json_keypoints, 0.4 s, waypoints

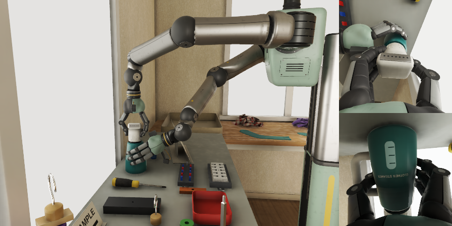R 665 201 71, 88 14 -45, -15 99 0, 72, tips 0 -47 145, 23 47 146, 0 43 147, -23 36 146. L 661 198 170, -1 0 -100, 95 31 -1, 51, tips 0 33 145, 23 -28 147, 0 -36 146, -23 -25 146. Base. Camera 224 1163 436, 28 -95 -17, -96 -28 0
{"right": {"points": [558.9, 184.3, 125.6, 671.7, 155.1, 71.1, 657.6, 246.3, 71.2], "thumb": [0.0, -46.6, 144.8], "index": [23.0, 46.7, 146.3], "middle": [0.0, 43.4, 146.7], "ring": [-23.0, 36.3, 146.3]}, "left": {"points": [662.0, 197.5, 290.0, 694.9, 208.9, 169.8, 627.6, 186.6, 170.2], "thumb": [0.0, 32.8, 144.6], "index": [23.0, -27.9, 146.9], "middle": [0.0, -35.8, 146.3], "ring": [-23.0, -25.2, 146.2]}, "base": [0.0, 0.0, 0.000]}

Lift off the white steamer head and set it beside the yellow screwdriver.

{"right": {"points": [558.4, 183.2, 124.6, 670.3, 162.0, 70.6, 658.1, 238.5, 70.8], "thumb": [0.0, -5.0, 134.0], "index": [23.0, 16.2, 142.2], "middle": [0.0, 15.1, 141.7], "ring": [-23.0, 17.3, 142.5]}, "left": {"points": [660.8, 200.0, 291.1, 670.3, 226.4, 171.1, 650.6, 173.5, 171.1], "thumb": [0.0, -5.4, 127.7], "index": [23.0, -1.4, 138.6], "middle": [0.0, -12.5, 141.3], "ring": [-23.0, -3.4, 139.2]}, "base": [0.1, 0.0, 0.000]}
